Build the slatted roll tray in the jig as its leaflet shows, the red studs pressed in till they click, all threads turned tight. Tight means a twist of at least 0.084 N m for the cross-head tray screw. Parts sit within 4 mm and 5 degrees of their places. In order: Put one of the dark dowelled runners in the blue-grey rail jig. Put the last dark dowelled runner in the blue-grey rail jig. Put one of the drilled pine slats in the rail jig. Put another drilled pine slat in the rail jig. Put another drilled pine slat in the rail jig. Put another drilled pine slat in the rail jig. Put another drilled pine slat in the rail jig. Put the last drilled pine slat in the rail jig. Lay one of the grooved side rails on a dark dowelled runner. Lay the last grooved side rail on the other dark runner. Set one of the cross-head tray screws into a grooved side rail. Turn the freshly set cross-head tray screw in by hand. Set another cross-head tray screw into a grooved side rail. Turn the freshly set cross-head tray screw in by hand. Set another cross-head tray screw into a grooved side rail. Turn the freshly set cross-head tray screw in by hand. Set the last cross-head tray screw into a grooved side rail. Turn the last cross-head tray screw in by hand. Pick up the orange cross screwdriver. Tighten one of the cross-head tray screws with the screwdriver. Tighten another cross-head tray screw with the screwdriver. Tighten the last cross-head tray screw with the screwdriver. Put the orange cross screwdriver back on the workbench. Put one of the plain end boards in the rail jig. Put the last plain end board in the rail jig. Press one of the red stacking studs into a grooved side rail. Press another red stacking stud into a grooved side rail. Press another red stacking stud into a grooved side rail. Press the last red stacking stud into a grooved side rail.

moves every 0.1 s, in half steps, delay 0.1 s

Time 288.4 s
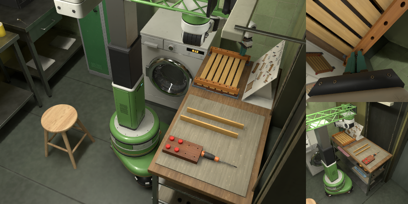C547 R662844690499600499466500594008e590759661

R504498500501606497500
R503498498501606497500
R503498498499606498500e503494501
R505498497499606498500
R503498498499606498500
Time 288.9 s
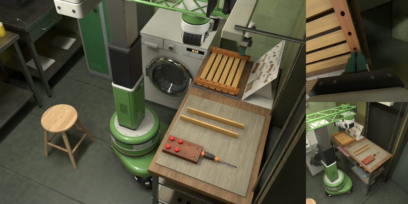C547 R662844690499600500558501581008e590758661

R504498495501606497500
R502498496499606498500
R502498496499606498500e501496502
R502498496500606500500
R502498496500606500500
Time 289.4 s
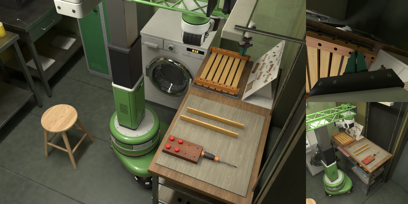C547 R662844690500600500600500498008e590757661

R502498496499606498500
R502498496499598498507e499496503
R501498497499562498500
R501498497500524500500
hold
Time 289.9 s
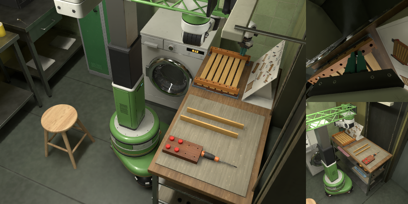C547 R662844690500600500566500425008e590757662

hold
hold
hold
R499500498
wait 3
R500500500498458501500
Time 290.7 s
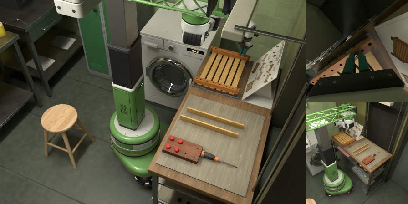C547 R662844690500600500564500423015e590757662

R500500500498414501500
R500500500500396500500
R500500500500396500500e498498501
R500498500500394500500
R500498500500394500500
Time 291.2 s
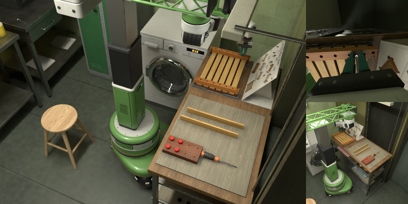C547 R662844690500600499598500481015e590757661

R499500498500394500500
R497500499501394502500e500498500
R500498500500394500500
R500498500500396500500
R499500498500396500500
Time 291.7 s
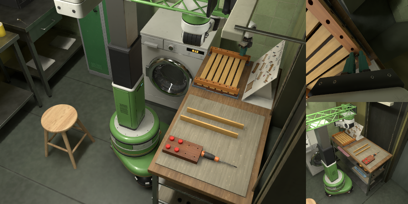C547 R662844690500600500571500570015e590757661

R500498500500394500500e503498501
R500500500500394500500
R499500503500394500500
R500500500500394500500
R500498500500394500500e500498500
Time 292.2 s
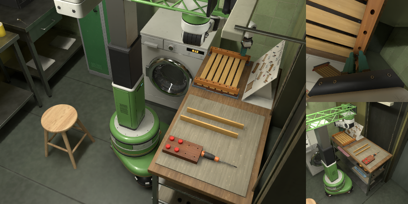C547 R662844690500600500483500599015e590758661

R499498498500396500500
R500498500500396500500
R500500500498394501500
R500500500498394501500e503500498
R499500498500394500500
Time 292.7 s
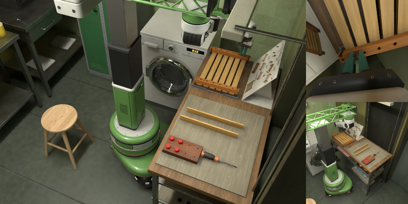C547 R662844690500600500410500543015e590759661

R500498500500394500500
R500500500500394500500
R500500500500396500500e500500500
R499500498500396500500
R500498500500394500500
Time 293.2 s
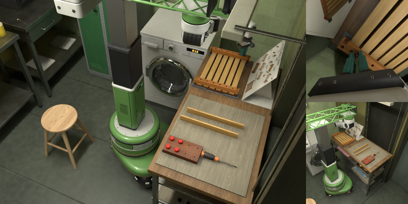C547 R662844690500600500413500450015e590760660

R500500500500394500500
R500498500500402500500e498498501
R498498501500438500500
R498498501500476500500
R500500500
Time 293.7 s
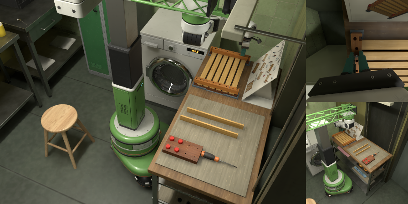C547 R662844690500600500479500402015e590760660

R500500500500500500492
hold
hold
hold
hold
hold
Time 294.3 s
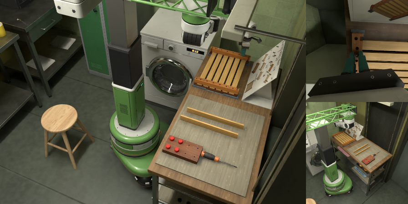C547 R662844690500600499481499402009e590760660

hold
hold
R499500498500542500497
R499500498500586500500
R500500500500604500500
R500500500500606500500e501494502
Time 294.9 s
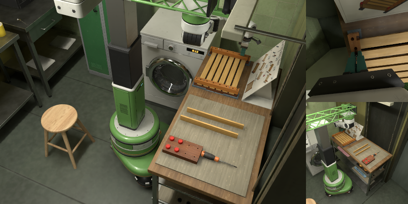C547 R662844690500600500453500412008e590760660

R500500500502606499500
R500500500502606499500
R502500499500606500500
R502500499500606500500e504494500
R503500501499604498500
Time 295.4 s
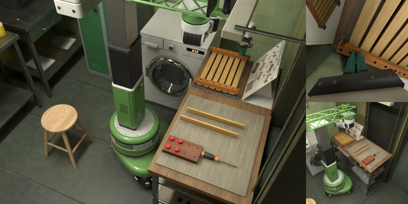C547 R662844690500600500401500488008e589760661

R503500501499604498500
R503500501500606500500
R503500501502606499500e501494502
R504500500501606497500
R504500500499606498500
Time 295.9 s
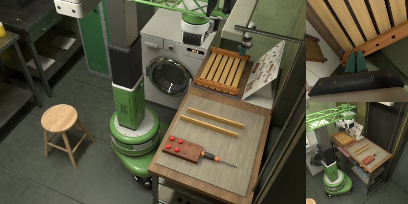C547 R662844690499600500433500575008e590758661

R504500500499606498500
R504500500501606497500
R503500498501606497500e500494504
R503500498499604498500
R503500498499604498500
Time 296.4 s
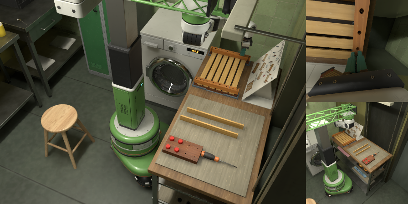C547 R662844690500600500524500597008e590758661

R503500498499606498500
R503500498499606498500
R502500496499606498500e501494502
R502500496499606498500
R502500496500606500500
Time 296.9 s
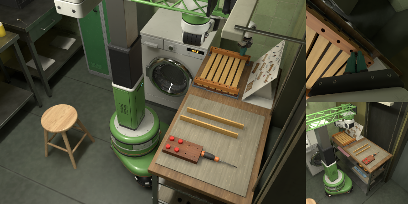C547 R662844690500600500593500536008e590757661

R502500496500606500500
R502498496499606498500
R502498496499606498500e499496503
R502498496499598498507
R501498497500562500500
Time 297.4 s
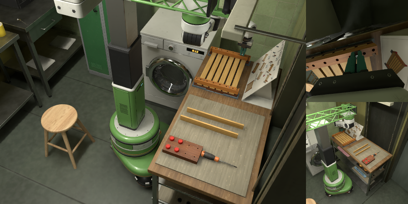C547 R662844690500600500583500444008e590757661

R501498497500524500500
hold
hold
hold
hold
hold
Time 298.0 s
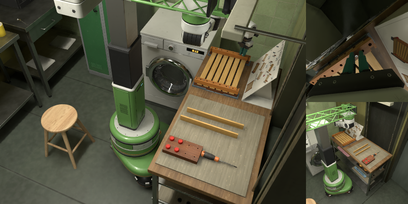C547 R662844690500600500564500423015e590757661

R499500498500456500500
R499500498500414500500
R500500500500396500500e502500499
R500500500500396500500
R500500500500394500500
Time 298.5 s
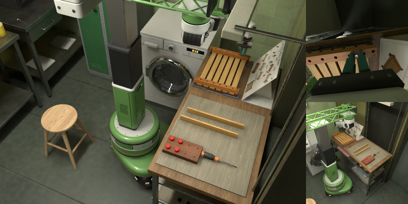C547 R662844690500600500596500472015e590757661

R500500500500394500500
R498498501500394500500e498498501
R500498500500396500500
R500498500500396500500
R499500498500394500500e500500500
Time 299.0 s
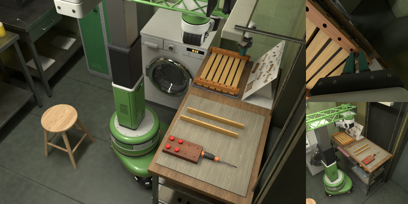C547 R662844690500600500578500562015e590758661

R500500500500394500500
R500498500500394500500
R499500498500394500500
R498500501500394500500e498498501
R500500500500394500500
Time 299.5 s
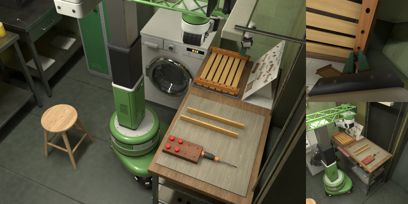C547 R662844690500600500493500600015e590759661

R500498500500396500500
R500498500500396500500
R500498500500394500500e500500500
R500500500500394500500
R500500500500394500500
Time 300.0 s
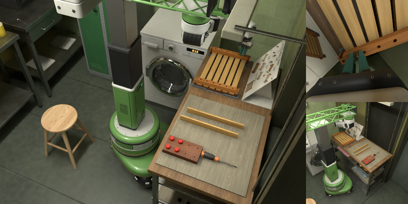C547 R662844690500600500414500551015e590759661

R500500500500394500500e499500498
R499500498500394500500
R500498500500396500500
R499500498499396498500
R500500500500394500500e497498499
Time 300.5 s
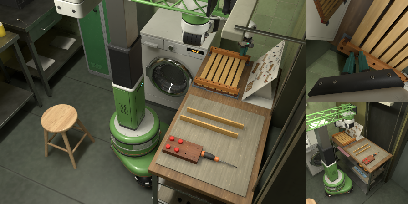C547 R662844690500600500409500459015e590759660

R500500500500394500500
R500498500500394500500
R497500499500402500500
R500498500500438500500
R500498500500476500500
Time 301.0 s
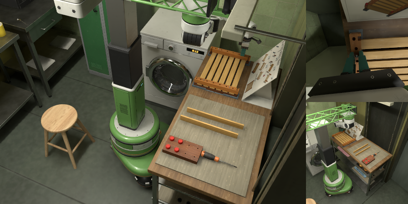C547 R662844690500600500477500403015e589760660

hold
R500500500500500500492
hold
hold
hold
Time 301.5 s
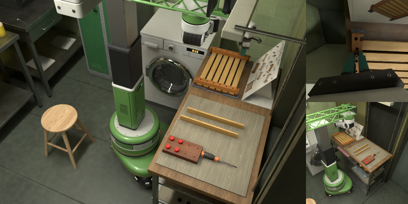C547 R662844690500600500481500402010e590761660

hold
hold
R499498498500500500497
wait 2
R500498500500544500500e501494502
R500498500500586500500
R500498500500604500500
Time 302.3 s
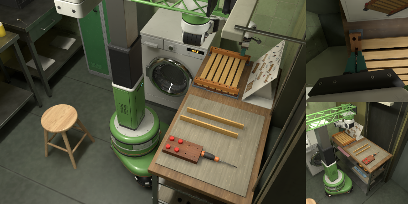C547 R662844690500600500461500408008e590760660

R500498500500604500500e501494502
R500498500500606500500
R500498500500606500500
R500498500500606500500
R501498502499606498500e501494502
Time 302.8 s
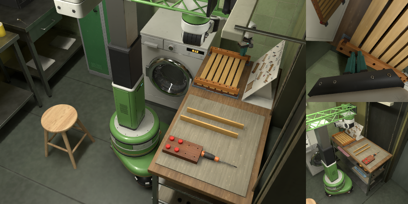C547 R662844690500600500402499479008e590760661

R503498501499606498500
R503498501502604499500
R503498501502604499500
R503498501499606498500e503494501
R504498500499606498500
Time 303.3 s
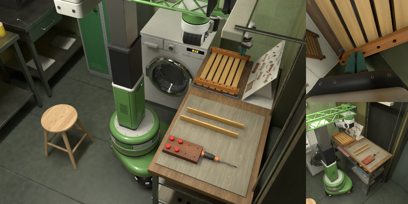C547 R662845690499600500426500568008e590759661

R504498500502606499500
R504498500501606497500
R504498500499606498500
R504498500499606498500e504494502
R505498497501606497500
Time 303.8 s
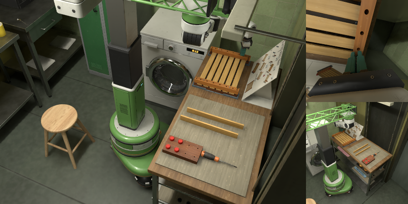C547 R662845690499600500514501599008e590759661

R505498497501606497500
R505498497499606498500
R505498497499606498500e504496500
R504498495499604498500
R504498495499604498500
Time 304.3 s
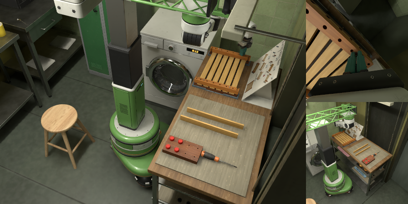C547 R662845691500600500589500545008e590758661

R504498495499606498500
R502498496499606498500e501496502
R501498495499606498500
R501498495500606500500
R501498495498598501507
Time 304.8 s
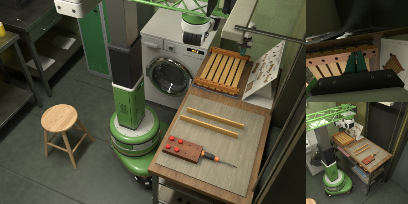C547 R662845690500600500588500452008e590757661

R501498497498564501500
R501498497
hold
hold
hold
R499500498500458500500
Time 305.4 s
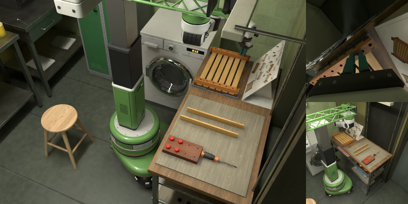C547 R662844690500600500564500423015e591757661

R500500500500414500500e498496501
R500500500500396500500
R500498500500394500500
R499500498500394500500
R498500501500394500500e500498500
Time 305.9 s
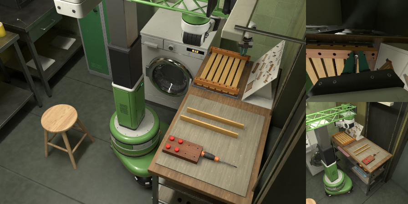C547 R662844690500600500600500491015e591758661

R500500500500394500500
R500498500500396500500
R499500498500396500500
R500498500500394500500
R500498500500394500500e504498502
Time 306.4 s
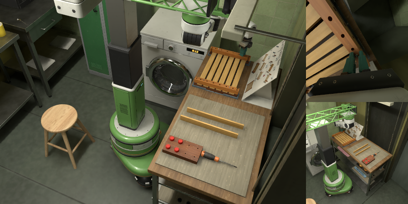C547 R662845690500600500565500576015e590758661

R500500500500394500500
R500498500500394500500
R500500500500394500500
R498500501500396500500e503500501
R500500500500396500500
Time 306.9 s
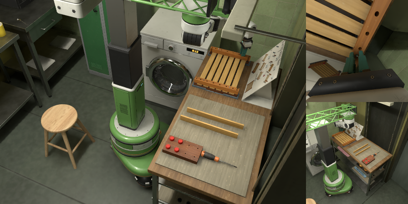C547 R662845690500600500474500597015e590759661

R500498500500394500500
R499500498498394501500
R500500500500394500500e500500500
R499500498500394500500
R500498500500394500500
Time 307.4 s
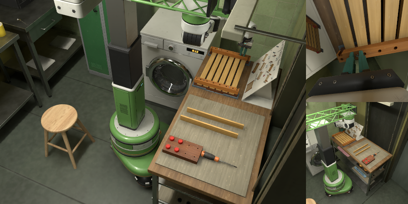C547 R662845690500600500406500534015e590759661

R500498500500396500500
R500500500500396500500e500498500
R499500498500394500500
R500498500500394500500
R499498498500394500500
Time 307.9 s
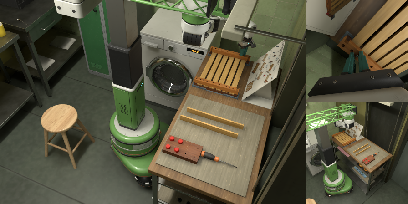C547 R662845690500600500419500442015e590759661

R498500501500394500500e497500499
R500500500500402500500
R500498500500438500500
R500498500500476500500
hold
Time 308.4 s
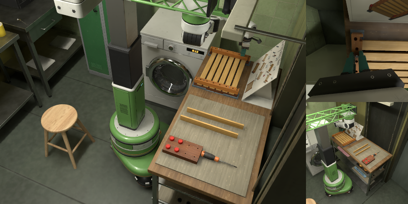C547 R662845690500600500481500402015e590760660

R500500500500500500492
hold
hold
hold
hold
hold
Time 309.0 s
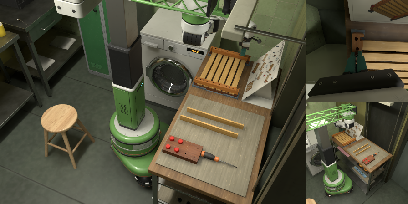C547 R662845690500600500482500402008e590760660

hold
R500500500500500500497
hold
hold
R500500500500544500500
R500500500500586500500
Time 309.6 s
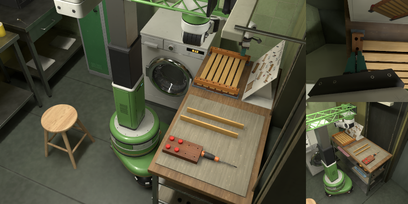C547 R662845690500600500478499402008e590760660

R500500500502604499500e498494504
R500500500501606497500
R500500500500606500500
R501500502500606500500
R501500502500606500500e503494501
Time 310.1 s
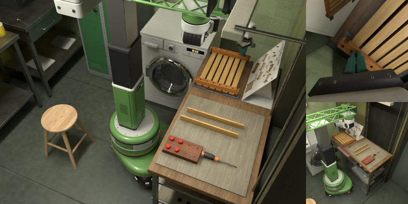C547 R662845690499600500408499460008e590760660

R501500502499604498500
R503500501502604499500
R503500501502606499500
R503500501499606498500e503494501
R504500502499606498500
